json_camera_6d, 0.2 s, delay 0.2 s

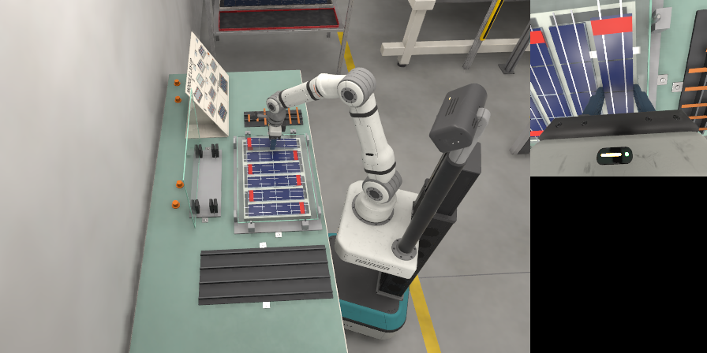R 30 -147 1727, -8 61 79, -5 -79 61, 51. Base. Camera 1322, 0 -61 -79
{"arm": {"position": [0.030, -0.147, 1.727], "rotation": [-0.995, -0.012, -0.096, -0.049, -0.790, 0.611], "gripper": 0.051}, "base": [0.000, 0.000, 0.000]}

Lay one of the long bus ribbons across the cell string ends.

{"arm": {"position": [0.030, -0.147, 1.727], "rotation": [-0.995, -0.011, -0.099, -0.051, -0.791, 0.609], "gripper": 0.066}, "base": [0.000, 0.000, 0.000]}
